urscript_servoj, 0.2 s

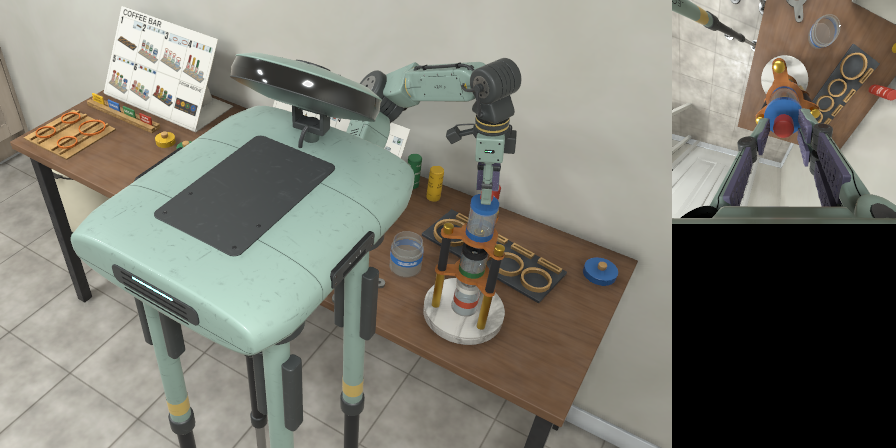R joints -18 113 44 112 -130 -113 -43, 439 -238 385, 3 -10 -99, 94 34 -1, 36. Torso joints 608. Base. Camera -654 -571 1253, 63 40 -66, 55 -84 2
servoj([-0.3183, 1.9800, 0.7759, 1.9530, -2.2612, -1.9716, -0.7528])
rq_move(178)
set_torso([0.608])
set_base([0.000, 0.000, 0.0000])

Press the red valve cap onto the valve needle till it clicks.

servoj([-0.3121, 1.9948, 0.7696, 1.9304, -2.2680, -1.9857, -0.7494])
